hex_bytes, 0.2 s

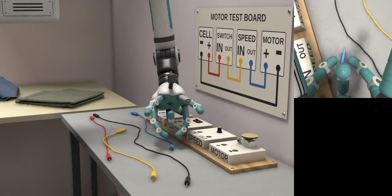R 67 334 1184, 3 77 -64, -61 52 60, 90, tips 0 -119 127, 111 -36 129, 11 15 147, 13 -17 93, -18 -5 147. Base. Camera 383, 0 20 98, 100 1 0

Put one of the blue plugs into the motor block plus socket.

7C784186D8008008006F3800800800800800800800800800800800800800800800800800800
